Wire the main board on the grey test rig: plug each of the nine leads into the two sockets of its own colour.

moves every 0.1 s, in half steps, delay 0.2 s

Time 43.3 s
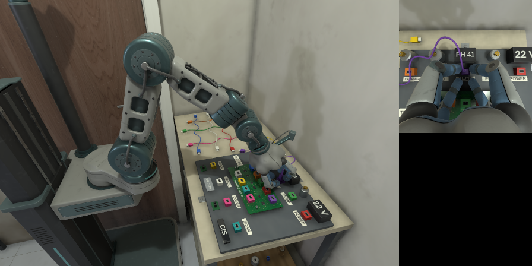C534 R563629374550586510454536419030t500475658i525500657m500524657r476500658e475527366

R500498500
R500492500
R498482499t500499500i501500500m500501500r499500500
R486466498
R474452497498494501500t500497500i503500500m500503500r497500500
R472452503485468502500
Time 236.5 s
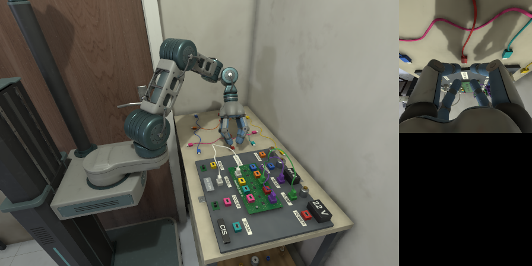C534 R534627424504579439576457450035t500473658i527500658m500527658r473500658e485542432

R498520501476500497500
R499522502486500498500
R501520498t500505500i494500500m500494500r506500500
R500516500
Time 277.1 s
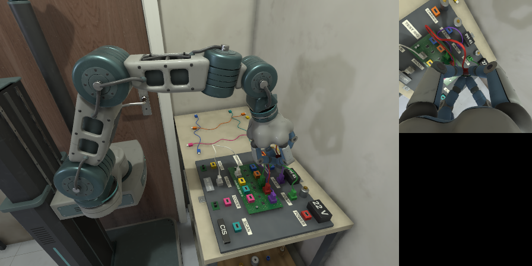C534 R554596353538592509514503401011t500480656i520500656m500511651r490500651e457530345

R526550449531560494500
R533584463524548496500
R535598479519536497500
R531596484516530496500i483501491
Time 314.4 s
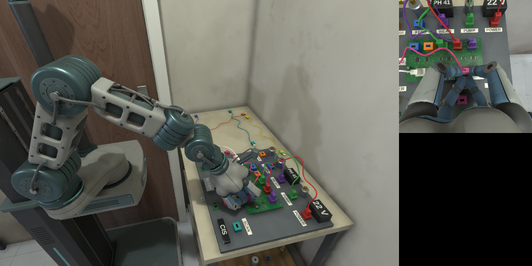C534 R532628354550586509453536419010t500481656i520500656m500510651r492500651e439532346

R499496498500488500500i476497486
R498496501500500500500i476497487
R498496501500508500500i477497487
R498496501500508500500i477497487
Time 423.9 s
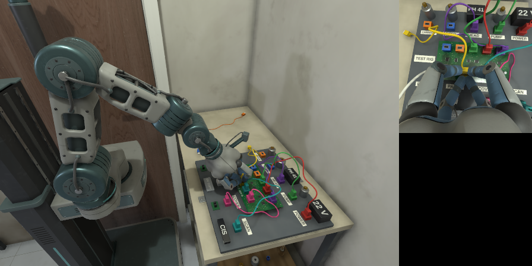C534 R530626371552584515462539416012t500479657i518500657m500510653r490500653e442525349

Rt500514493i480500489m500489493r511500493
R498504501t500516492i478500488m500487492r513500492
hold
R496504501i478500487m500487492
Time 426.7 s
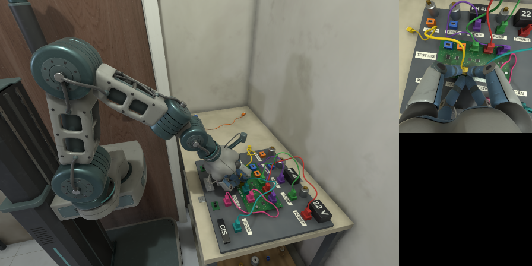C534 R529626371552584518466540415011t500479657i517500656m500509653r491500653e441525348

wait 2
R496510499
R497512497497502503500
R496512501497512503500
R495510505499520502500
R495510505499506502500
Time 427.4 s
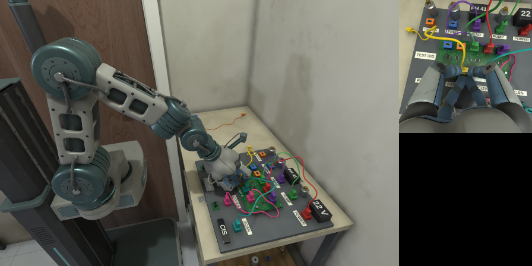C534 R529626371552584515461539416011t500479657i518500656m500509653r491500653e441525349

R498510501499484504500
R499510496499472504500
R500512494499472502500
R496512499499492502500
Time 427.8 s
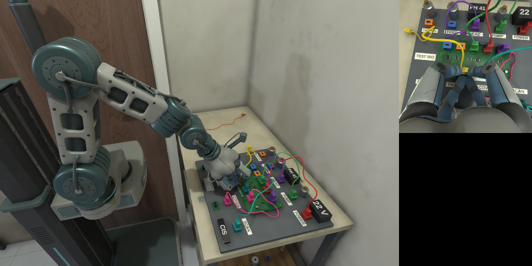C534 R529626371551584519468539414011t500479657i517500656m500509653r491500653e442525348

R495510503499512502500
R495510503499514502500
hold
R496510501499502504500
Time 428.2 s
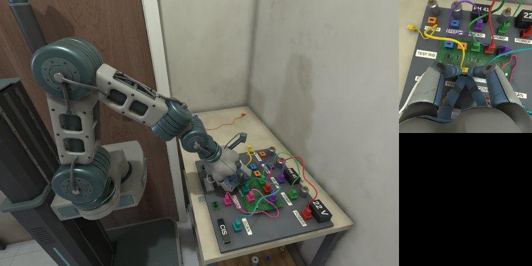C534 R529626371552583519467540414012t500479657i517500656m500509653r491500653e442525348

hold
hold
hold
R498512499
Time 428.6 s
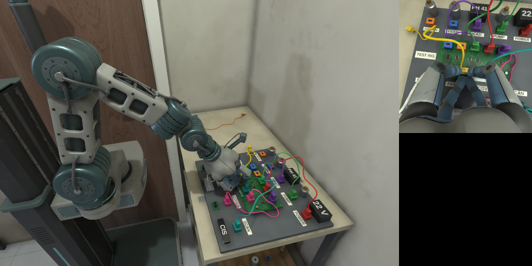C534 R529626371552584518466539415012t500479657i517500656m500509653r491500653e441525348

R499514498t500520489i472500483m500481487r519500487
R498516499t500521488i471500482m500480486r520500486
R498518499
R496520499t500521489m500480486r520500486
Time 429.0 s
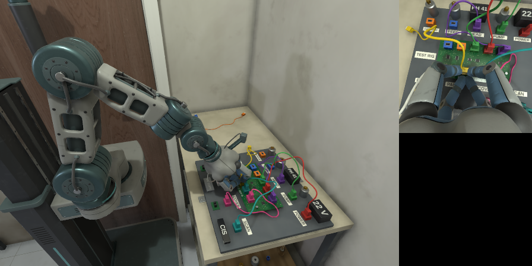C534 R529627371552584518466540415011t500479657i517500656m500509653r491500653e442525348

R496520499
hold
hold
hold
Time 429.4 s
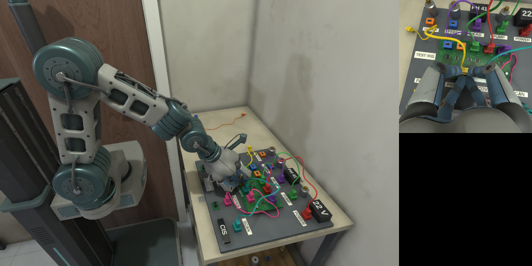C534 R529627371552583518466540415011t500479656i517500656m500509653r491500653e442525348

R496520499499508504500t500528483i463500472m500472477r528500477
R496520499499516504500t500529482i461500470m500470475r530500475
R496520501499518504500m500470475
R496518501497514503500t500529482i461500470r530500475
R498518499497504503500
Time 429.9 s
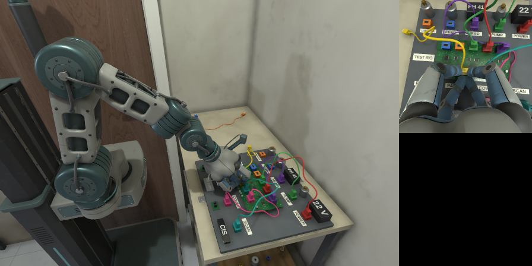C534 R529627371553583514460540418010t500479656i517500656m500508652r492500652e442525349

R498518499499494504500
R496518499499486504500
R496518499499482504500
R494516498499482504500
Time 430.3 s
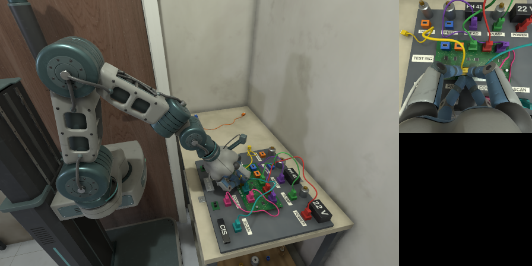C534 R529628371553583516464540416010t500480656i517500656m500508652r492500652e443525349

R494516498499484504500
R496514499499492504500
R496514501499502504500
R496514501499510504500
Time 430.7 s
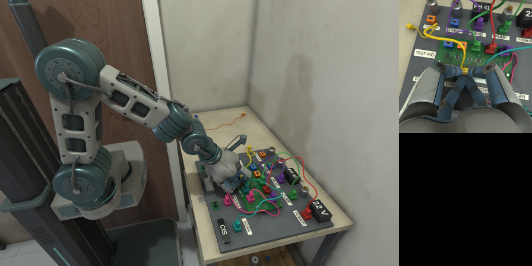C534 R529628371551584520470539413010t500479656i516500655m500508652r492500652e443525348

R496514501499512504500
R496514501499510502500
hold
hold
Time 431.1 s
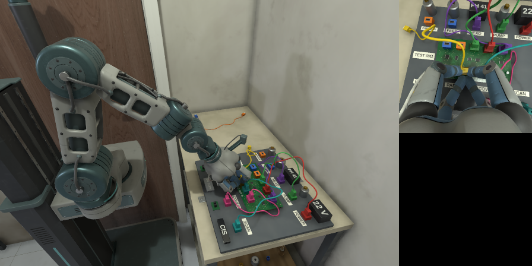C534 R529628371552583517464539415009t500480656i517500656m500508652r492500652e443525349

R496514499
R496514499499502504500t500527484i462500472m500472477r528500477
R496508501499508504500t500525486i466500476m500475481r524500481
R496504501499514504500t500523488i469500479m500478484r522500484
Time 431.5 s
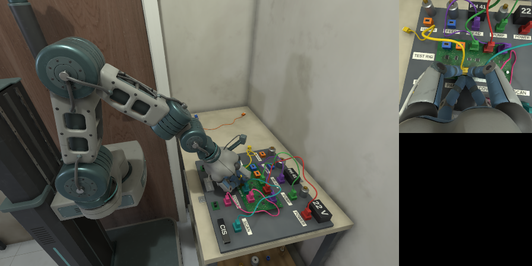C534 R529628371553583517464540415010t500480656i517500656m500508652r492500652e443525349

R498500501499514504500t500521489i470500481m500480486r520500486
R498498501t500520490i472500482m500481487r519500487
R499496498500494500500t500519490i473500483m500482488r518500488
R501494496500482500500i473500484m500483489r517500489
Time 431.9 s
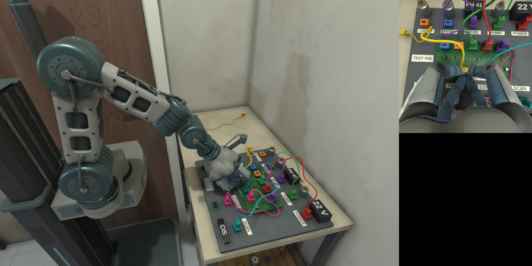C534 R529628371552584513458538418010t500479656i517500656m500509652r491500653e442524350

R501494496500480500500t500519491i474500484
R499496498500488500500t500518491i474500485m500484489r516500489
R498496499501500498500i475500485
R498496501501510498500
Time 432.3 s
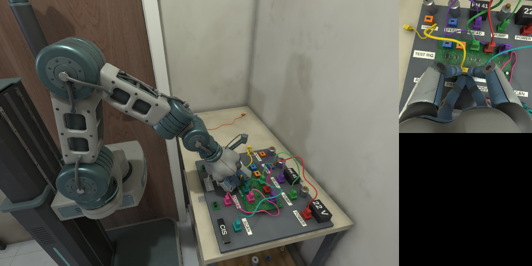C534 R529627370550585518467538414011t500479657i517500656m500509653r491500653e443525348

hold
hold
R498496499500502500500
hold
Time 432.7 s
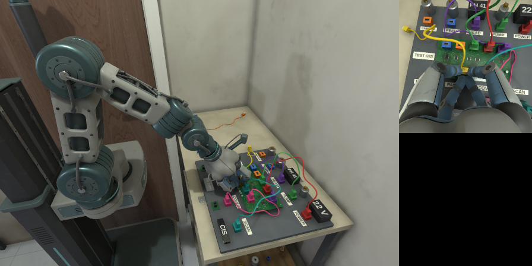C534 R529627371551585516463538415011t500479657i517500656m500509653r491500653e442524349

hold
hold
Rm500485490r515500490
hold
R499500502501502498500
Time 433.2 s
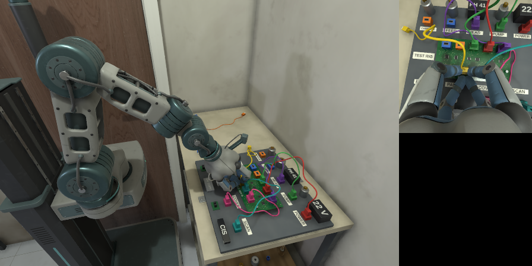C534 R529627371551585516463538415011t500479657i517500656m500509653r491500653e442524349

R499508502501504498500
R498512501500504500500
R498516501499504502500
R498516501
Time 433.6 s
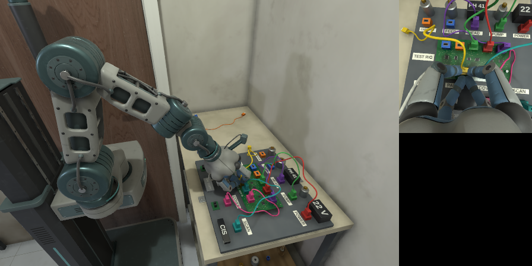C534 R529628371552584515461539416011t500479657i517500656m500509653r491500653e443524349

R497516503
R499512502
R499504502t500518491i476500485
R499504502499500502500t500515493i480500489m500489493r511500493
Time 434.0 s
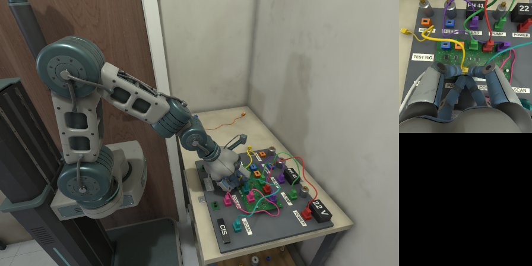C534 R529628371552584515461539417011t500479657i517500656m500509653r491500653e443524349

R499504502t500506497i492500495m500501499r499500499
Rt500498500i505500500m500513504r487500504
Rt500496500i508500501m500515504r484500504
Rt500497501i508500502m500513504r483500505
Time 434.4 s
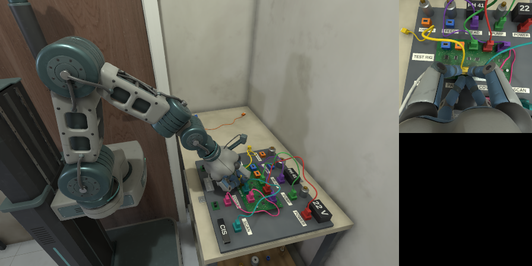C534 R528628371552584515461539417019t500477657i520500656m500515654r487500654e443524349

R499502502t500497501i508500502m500509503r484500504
R494492500i508500502m500506502r485500504
R486474498t500499500m500505501r485500503
R476458496t500501500i506500502
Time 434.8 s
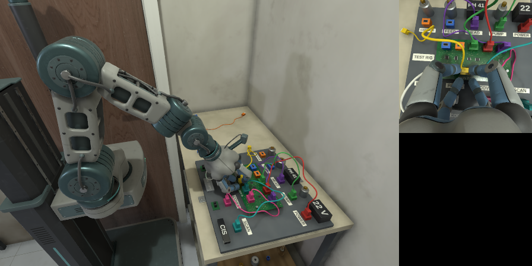C534 R528626371551585515461539417033t500474658i526500657m500526658r475500657e442524349

R472450494498498501500i502500501m500500499
R485440496489486509500i498500500m500498500r498500501
R502426499478470521500i497500499m500498500r506500499
R515420504470452527500i497500499r508500499
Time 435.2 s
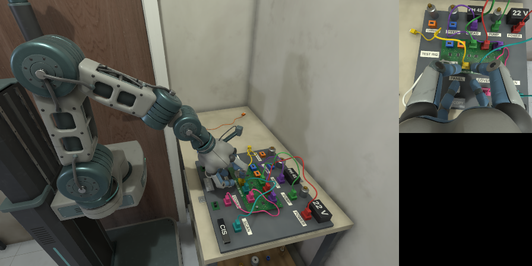C534 R524617370549586514463535414033t500475658i529500658m500527658r466500659e432523347

R522424510465434528500
R527444522464420519500r504500499
R531470531466412509500
R531486540470408504500
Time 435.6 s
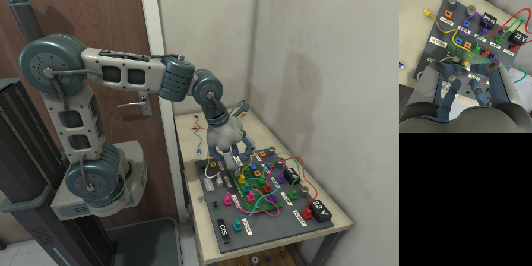C534 R527602372529595509501509400032t500475658i526500658m500526658r473500658e440523350

R531490540473408501500r501500500
R530492542475408501500
R529492543477408502500
R530492548479408502500
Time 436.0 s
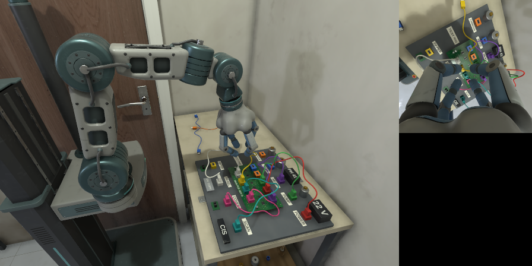C534 R533600380522597506563491423032t500475658i526500658m500526658r474500658e450524355

R530492550479406502500e551514526
R530492550479406502500
R528492549481406501500
R526492555483406502500
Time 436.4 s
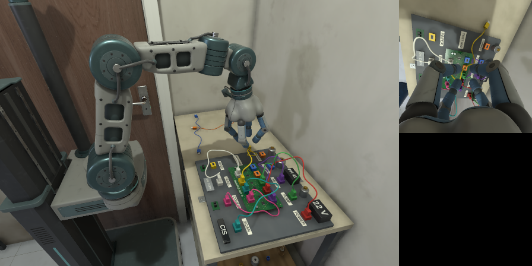C534 R539598390517599504597484482032t500475658i526500658m500526658r475500658e461526361

R524494554484406504500
R522494556484406504500
R522496556487406503500t500498500i501500500m500501500r498500500
R520498555489406495500m500502500
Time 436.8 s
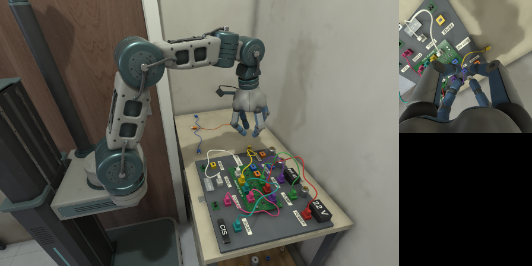C534 R544596403511599503582489557032t500475658i526500658m500526658r475500658e470529369

R519502553494406486500
R513510549497406481500i501500500
R511518549498408477500
R513542543503412480500e503514488
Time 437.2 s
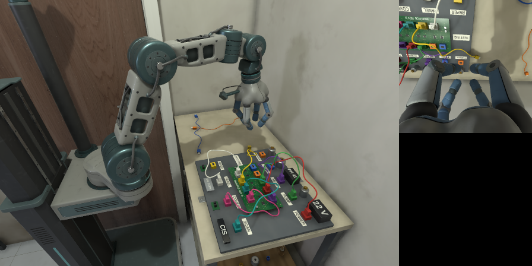C534 R547597413516598507534488593035t500473658i527500658m500528658r473500658e473530374

R514572539507416489500
R512592532511424497500
R511594528512432501500
R508584523512442501500
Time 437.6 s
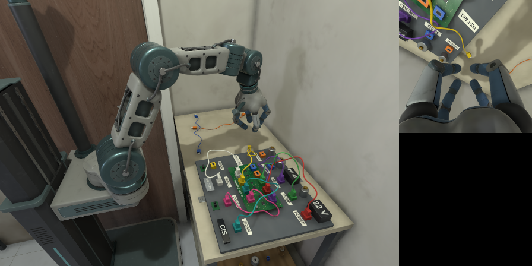C534 R550610422517596521474483595036t500473658i527500658m500528658r473500658e478534373

R507570519513452499500
R503546511509470498500
R501520502
hold
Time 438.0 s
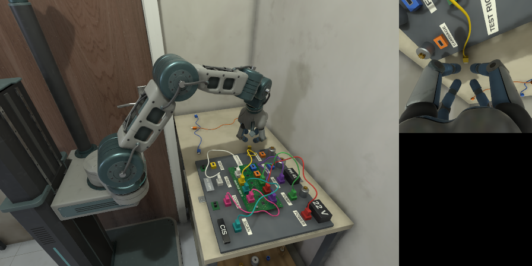C534 R551625427507594533443477579036t500473658i527500658m500528658r473500658e487541373

R500500500502500501500
R500500500
hold
hold
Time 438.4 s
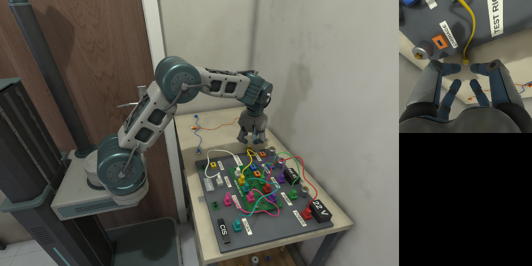C534 R551625427507594534442476578036t500473658i527500658m500528658r473500658e488541373

R499514502
R499528502
R499532502
R499526502
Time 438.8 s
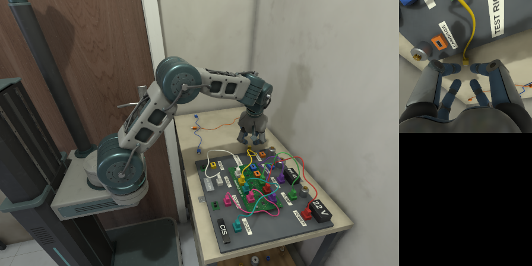C534 R551629427507594534442476578036t500473658i527500658m500528658r473500658e488542373

R499522502
R500520500t500506500i495500500m500494500r505500500
R500516500
R500510500i494500500m500494500r505500500
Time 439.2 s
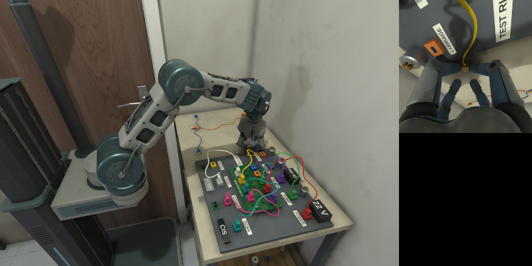C534 R551633427507594534442476578034t500474658i527500658m500527658r473500658e489544374

Rt500502499i497500499m500496499r503500499
R500508500t500503498i496500498m500496497r504500498
Rt500504498i495500498m500495498r505500498
Ri496500499
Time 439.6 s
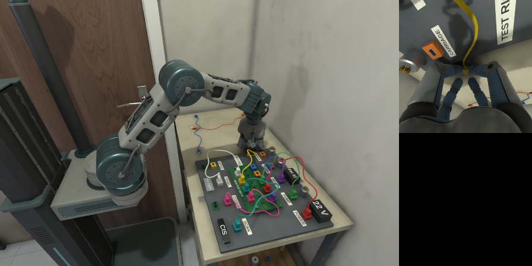C534 R551634427507594534442476578022t500479657i522500657m500520656r479500657e490544374

R499506502
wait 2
R499504502
R499502502
hold
R499500502
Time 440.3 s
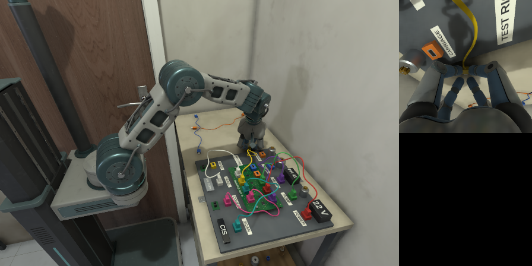C534 R551634427507594533442476578019t500479657i521500657m500517656r482500656e489544374

R500496500
R500494500
R500490500
R501486498
R502484499
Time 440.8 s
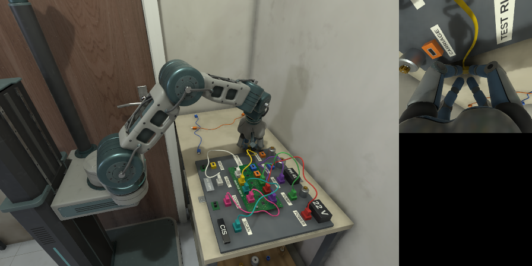C534 R551633427507594534442476578018t500479657i522500657m500517656r482500656e489543374

R502482501
R499482502
R498488499
R500494500
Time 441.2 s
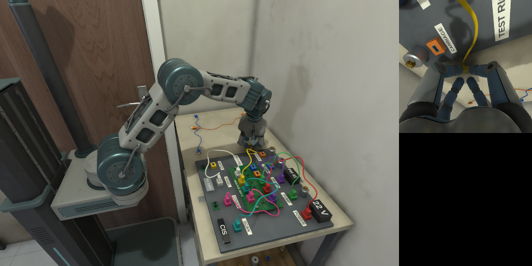C534 R551629427507594534442476578018t500479657i522500657m500517656r482500656e488542374

hold
hold
hold
R491494493491526493500
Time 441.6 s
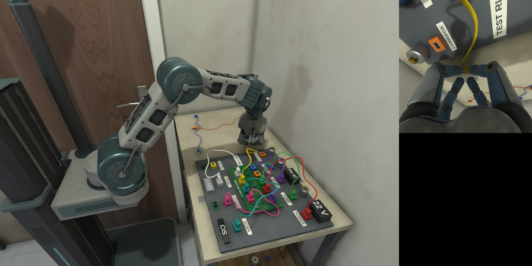C534 R551628427507594534442476578018t500479657i522500657m500517656r482500656e488542374

R483488487483552487500
R473482484480562482500t500502500i495500498
R476484483483564479500e429474518
R479490480488564476500
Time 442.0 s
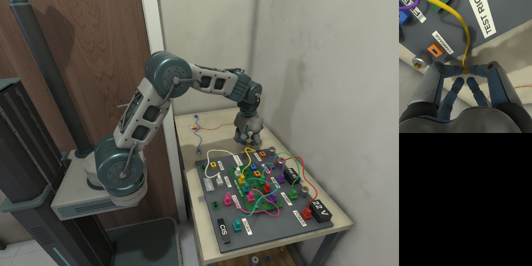C534 R548627425522595521466487593018t500479657i522500657m500517656r482500656e478536376

R477494479491564473500
R477504479494562469500t500503499
R474510480497560466500
R473512478502558461500
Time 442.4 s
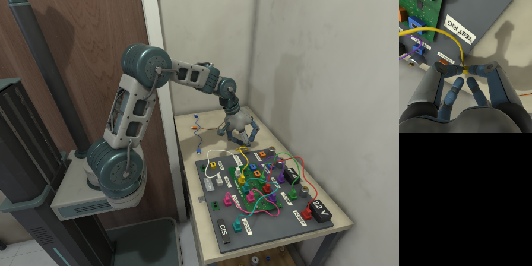C534 R544626420547588498514495599018t500479658i522500657m500517656r482500656e467533380

R474512480504554462500
R485516487503534474500
R495520496
R499520498
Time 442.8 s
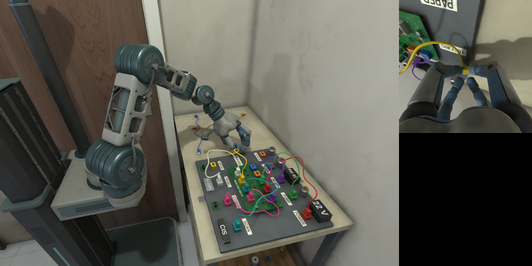C534 R541629416562576484541486590018t500479658i522500657m500517656r482500656e463535388

R499514502
R499508502
hold
hold
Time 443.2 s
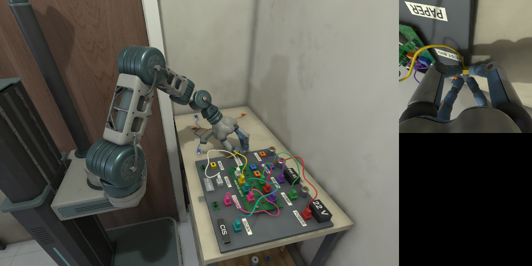C534 R541631416563576484541486590018t500479658i522500657m500517656r482500656e463536389

R498506499500498492500t500502499i496500499
R496510499503494482500t500501500i499500500
R494512498504492478500t500499500i502500500m500501500r499500500
R495512496504492478500t500499500
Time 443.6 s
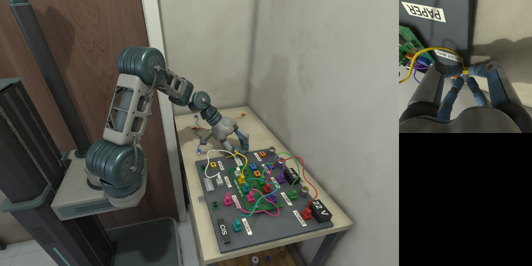C534 R540631416567573486538483591018t500479658i521500657m500517656r482500656e462537390

R496516499502494484500
R498518499t500500501i499500500m500502501r497500501
Rt500502499i493500497m500497499r502500499
R501510502501498502500t500502499i493500498r503500499
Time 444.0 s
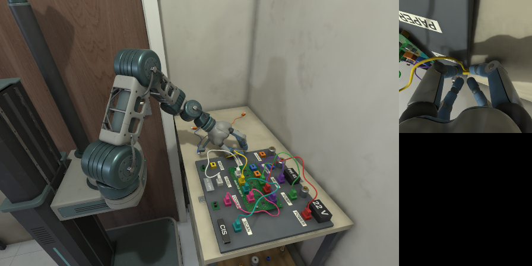C534 R540632416576564489532477592018t500481656i523500657m500518656r481500656e460538392

R501504504t500502499
R501494502
R499486502
R500478500t500502500i495500498r500500501
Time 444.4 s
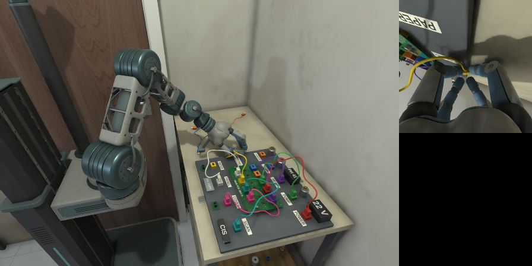C534 R540631416576565490532477592015t500481656i523500657m500515655r484500655e460538391

R500476500t500501500m500501501r499500501
R501478498
R501488498t500502499i496500498
hold
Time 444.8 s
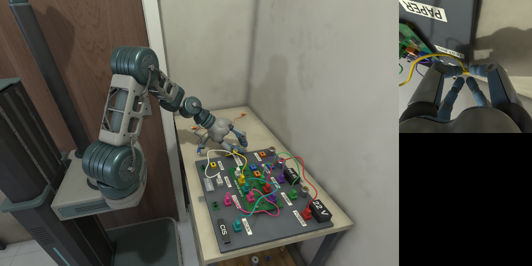C534 R540627416575565490532477592017t500480657i523500657m500516656r483500656e459536388

hold
Rt500503499i494500498m500499499r501500500
Rt500504498i491500496m500496497r503500498
Rr504500498
